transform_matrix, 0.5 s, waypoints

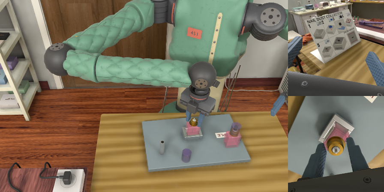R 549 56 101, 0 0 -100, 29 96 0, 36. L 637 329 302, 92 -38 -7, -39 -88 -29, 110. Camera 1243 114 841, -69 -25 -68, -33 94 -1
right matrix: -0.957 0.289 -0.001 0.549 0.289 0.957 -0.001 0.056 0.001 -0.001 -1.000 0.101; gripper: 0.036
left matrix: -0.047 -0.388 0.921 0.637 -0.290 -0.877 -0.384 0.329 0.956 -0.285 -0.072 0.302; gripper: 0.110

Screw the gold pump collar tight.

right matrix: -0.682 -0.731 -0.004 0.549 -0.731 0.682 -0.004 0.055 0.005 0.000 -1.000 0.100
left matrix: -0.048 -0.387 0.921 0.637 -0.291 -0.876 -0.384 0.329 0.956 -0.286 -0.071 0.302
